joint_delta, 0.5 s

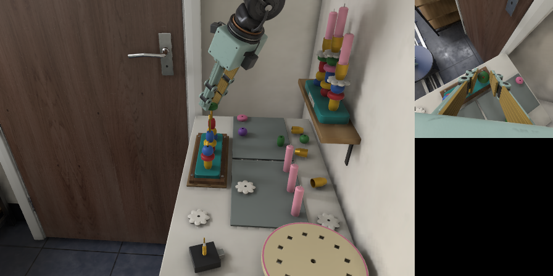R joints -36 53 82 30 58 55, 649 626 167, -35 27 -90, 61 79 0, 38. Torso joints 158. Base. Camera 711 -254 599, -7 84 -54, 100 8 -1

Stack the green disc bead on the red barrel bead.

R499511504504484492493 B500500500
